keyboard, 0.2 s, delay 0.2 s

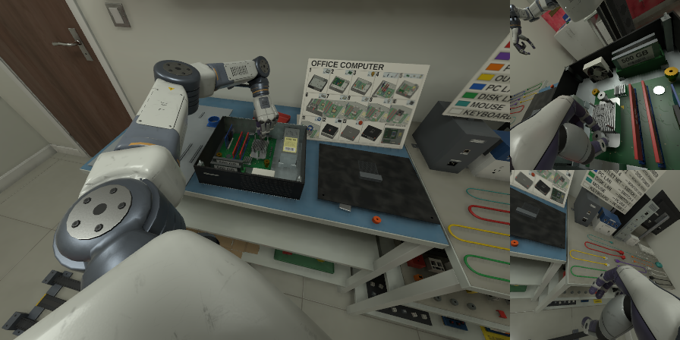R 454 320 -6, 0 100 0, 71 0 70, 37, tips 15 20 124, 24 73 125, 6 73 125, -10 40 66, -22 39 60. L 26 444 584, 2 100 -1, -31 2 95, 5, tips 20 -32 125, 15 -60 126, 7 -45 62, -10 -43 56, -22 -42 51. Base. Head 45 48. Camera 507, 0 74 67, 100 0 0

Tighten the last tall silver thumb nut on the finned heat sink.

L> z11 thumb -4 5 0 index -1 -5 0 middle 0 1 5 ring 0 2 3 little 0 1 3
